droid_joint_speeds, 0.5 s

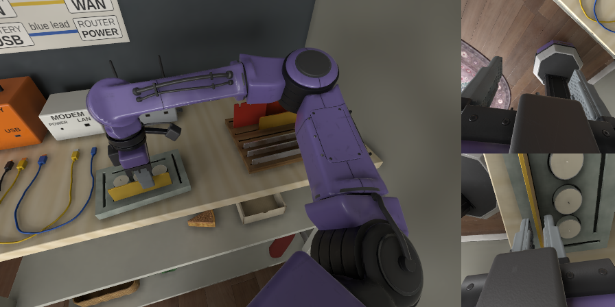R joints 118 37 72 102 -37 -103 22, 485 -121 65, 0 1 -100, 94 -34 0, 18. L joints 157 32 33 76 2 -120 59, 511 297 264, 0 0 -100, 0 -100 0, 94. Torso joints 629. Base. Head -42 46. Camera 110 -54 487, 52 -47 -72, -67 -74 0

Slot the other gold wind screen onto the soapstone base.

[0.16, 0.52, -0.03, 0.17, 0.13, -0.32, -0.12, 0.81, 0.00, 0.00, 0.00, 0.00, 0.00, 0.00, 0.00, 0.00, 0.001, 0.000, 0.000, 0.000, 0.00, 0.00]
